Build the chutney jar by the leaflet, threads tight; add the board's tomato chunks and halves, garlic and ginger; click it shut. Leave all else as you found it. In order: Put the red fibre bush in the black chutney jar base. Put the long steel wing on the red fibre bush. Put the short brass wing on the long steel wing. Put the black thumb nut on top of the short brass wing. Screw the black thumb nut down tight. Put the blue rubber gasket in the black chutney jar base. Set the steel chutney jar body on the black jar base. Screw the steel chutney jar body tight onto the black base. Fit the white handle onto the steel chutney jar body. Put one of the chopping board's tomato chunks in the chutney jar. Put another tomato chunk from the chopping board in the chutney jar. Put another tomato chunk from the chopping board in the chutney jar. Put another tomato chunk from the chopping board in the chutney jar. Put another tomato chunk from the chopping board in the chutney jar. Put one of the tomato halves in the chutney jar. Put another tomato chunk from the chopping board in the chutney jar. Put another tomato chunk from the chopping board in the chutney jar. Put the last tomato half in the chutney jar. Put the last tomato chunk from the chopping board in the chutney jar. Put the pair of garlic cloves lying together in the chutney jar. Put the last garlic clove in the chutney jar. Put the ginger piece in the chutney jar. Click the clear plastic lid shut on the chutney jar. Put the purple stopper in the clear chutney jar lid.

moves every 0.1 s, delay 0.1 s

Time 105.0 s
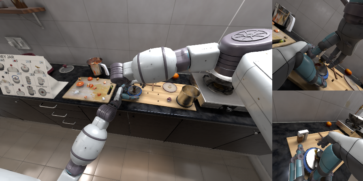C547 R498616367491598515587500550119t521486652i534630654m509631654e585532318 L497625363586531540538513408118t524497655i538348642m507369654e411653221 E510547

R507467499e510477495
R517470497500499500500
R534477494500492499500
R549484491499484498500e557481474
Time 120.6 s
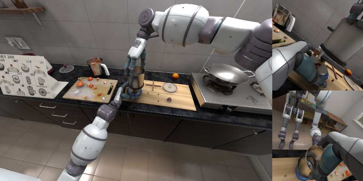C547 R500581366500600499435499424098t522500654i534618655m509619654e594526314 L497626364586531540538514408118t524497655i538348642m507369654e411653221 E510547

R496506502e494503503
Re500498500
hold
hold
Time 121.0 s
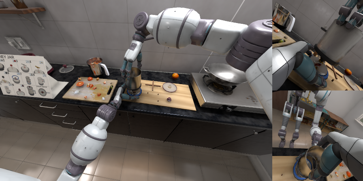C547 R498582367500600500436500423098t522500654i534618655m509619654e591526315 L497626363586531540538514408118t524497655i538348642m507369654e410653222 E510547

hold
R503504501
R504509501501500501500
R504513501
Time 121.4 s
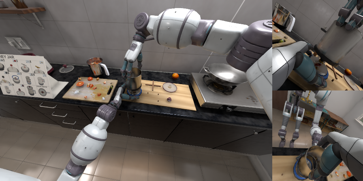C547 R499584367500600501436500423098t522500654i534618655m509619654e593527315 L497626363586531540537514408118t524497655i538348642m507369654e411653222 E510547

R503514501501500501500
R502517501
R501517500e500507501
R500514500e499504501
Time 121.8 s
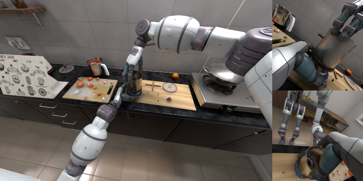C547 R500592367499600501436501423098t522500654i534618655m509619654e594531314 L497626363586531540537514408118t524497655i538348642m507369654e410653221 E510547

R500509500
R500507500t502536499i498482501
R500505500500504500500
R500503500500523500500e522498491
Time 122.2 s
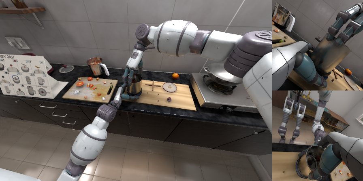C547 R499595367499600501431501427098t522500654i534618655m509619654e594533314 L497626363586531540537514408118t524497655i538348642m507369654e411653221 E510547

R500501501501543500500e540490482
R501502501501551500500
R501502501501551500500e541477476
R500501502501547500500e530468479
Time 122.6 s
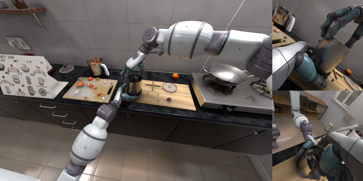C547 R499595368501600501401501490098t523500654i534619655m509619654e610526306 L497625364586531540537514408118t524496656i538348642m507368654e410653222 E510547

R500501502501541500500e519460482
R500502502501537500500
R501502501501532500500e499451488
R501502501500527500500
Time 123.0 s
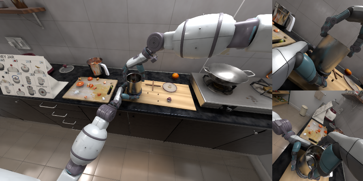C547 R499595368501600501408500540098t524500654i534618655m509619654e614509300 L497626364586531540537514408118t524496656i538348642m507368654e410653222 E510547

R501502502500525500500e481449493
R501502502500524499500t498535499i498481501
R501502502501523499500e476456494
R501502502501523499500e486477497
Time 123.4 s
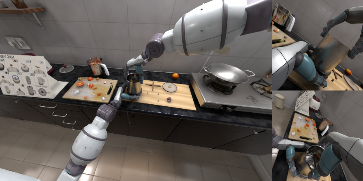C547 R499595368501600501427500568098t523500654i534618655m509619654e606489298 L497626364586531540537513408118t524496656i538348642m507368654e411653222 E510547

R502502501500524499500e496498501
R502502502500524499500e503513505
R502502502500524499500e506521507
R502502502500527499500e504527510
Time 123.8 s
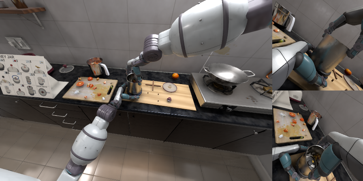C547 R499595368501600500455501589098t523500654i534618655m509619654e606492299 L497625364586531540537514408118t525496656i538348642m507368654e410653222 E510547

R502502502500536499500
R502502502500544499500
R501503502500549498500e459497519
R501503502500553498500
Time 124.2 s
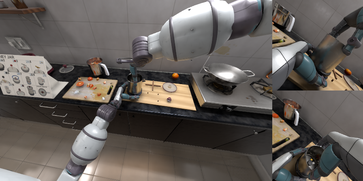C547 R500595368500600499508501600098t523499654i534617655m509618654e598496305 L497625364586531540537514408118t525496656i538348642m507368654e411653222 E510547

R502503501500555498500e446497520
R503503501500556497500
R503503500499556497500e447507518
R502503500499554497500t499537499i498484501m501483499
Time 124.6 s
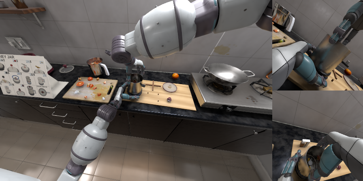C547 R500595368498600499584502555098t522498654i534617655m509617654e579498312 L497625364586531540537514408118t525496656i538348642m508368654e411653222 E510547

R502502500499538497500
R502502499499519498500
hold
hold
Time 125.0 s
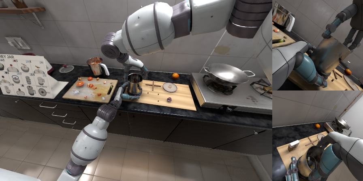C547 R500595368498600499595502531098t521498653i534616655m509617654e571501315 L497625364586531540537514408118t524496656i538348642m508368654e410653222 E510547

R502502500499501498500
Rt501538499
hold
R502502499t501531501i498488502m500487500
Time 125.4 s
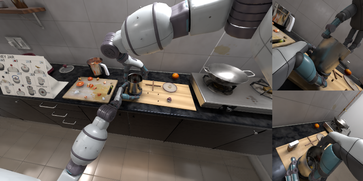C547 R500595368499600498595501530098t521498653i534616655m509617654e571501315 L497626364586531540537514408118t524496656i538348642m508368654e411653222 E510547

Rt500512501i499495500m500495500
Rt500499500i500501500m500501500
hold
hold
Rt499502501i500502500m500502500
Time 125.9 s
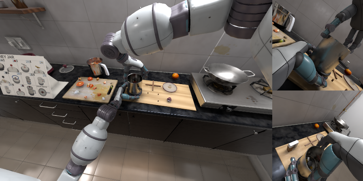C547 R500595368500600498595501530105t522492652i535618655m509618654e570501316 L497626364586531540537514408118t524496656i538348642m507368654e411653222 E510547

Rt499501501i500503500m500503500
Rt499498501i500507500m500507500
Rt499497500i499505501m500508500
Rt500497499i499505500
R500501500500499500500i499503499
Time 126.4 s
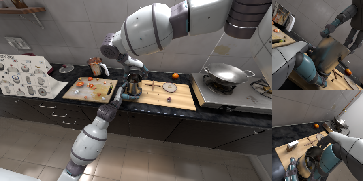C547 R500595368500600498595501530118t521487652i534625655m509626655e570501316 L497626364586531540537514408118t524496656i538348642m507368654e411653222 E510547

Re499497499
R500500500500497500500t500502501
R499499500501481500500
R498498500502461500500t500503501e526487490
